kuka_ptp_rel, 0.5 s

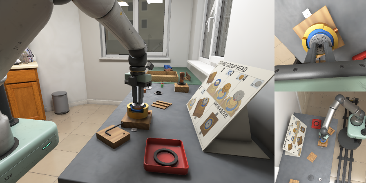R joints 2 44 63 101 -44 63 12, 426 343 100, 0 0 -100, 90 -44 0, 19. Torso joints 450. Base. Camera 541 -276 326, -18 94 -28, 98 19 0

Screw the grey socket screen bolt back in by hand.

PTP_REL {A1 4.31, A2 8.53, A3 10.96, A4 -0.16, A5 -10.05, A6 7.61, A7 -53.14}
